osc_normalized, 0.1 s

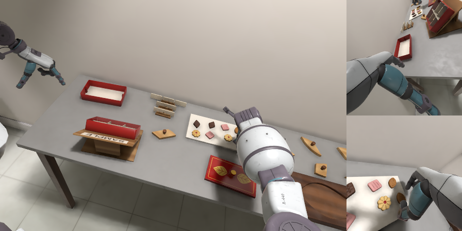R 946 -405 42, 3 -1 -100, 92 -38 3, 25, tips 24 27 133, 25 90 135, 9 54 93. L 624 500 83, -5 4 -100, -76 64 7, 106, tips 69 40 133, 33 -129 154, 8 -44 91. Base. Camera 192 -356 802, 64 27 -72, 52 -84 14

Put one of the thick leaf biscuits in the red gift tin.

[-0.012, 0.001, -0.042, 0.001, -0.007, -0.006, 0.58, 0.000, 0.000, 0.000, 0.000, 0.000, 0.000, 0.000, 0.000, 0.000, 0.000, 0.000, 0.000, 0.000, 0.000, 0.000, -0.78, 0.000, 0.000, 0.000, 0.000, 0.000, 0.000, 0.000, 0.000, 0.000, 0.000, 0.000, 0.000]
